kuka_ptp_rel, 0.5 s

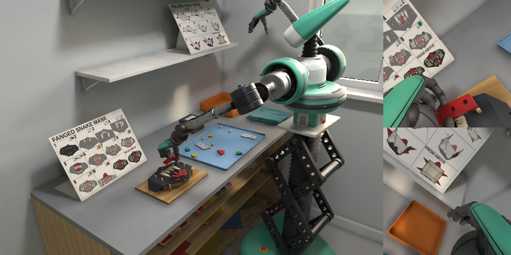R joints 106 53 -53 80 -104 104 -164, 508 -333 570, 0 0 -100, 99 10 0, 96, tips 15 -12 123, 21 106 124, 4 106 125, -13 107 122, -28 104 102. L joints 70 102 -101 99 83 -21 12, 366 554 89, 0 -3 -100, -99 -17 0, 10, tips 18 -29 107, 19 -63 108, 7 -45 62, -10 -42 56, -22 -42 51. Torso joints 352. Base. Camera -637 1414 827, 65 -65 -40, -71 -70 -2

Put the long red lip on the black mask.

R: PTP_REL {A1 0.00, A2 0.08, A3 0.04, A4 0.11, A5 0.04, A6 0.03, A7 0.04}
L: PTP_REL {A1 2.27, A2 -1.22, A3 -5.10, A4 -7.21, A5 23.35, A6 2.31, A7 -26.54}
L: GRIP(0.0)
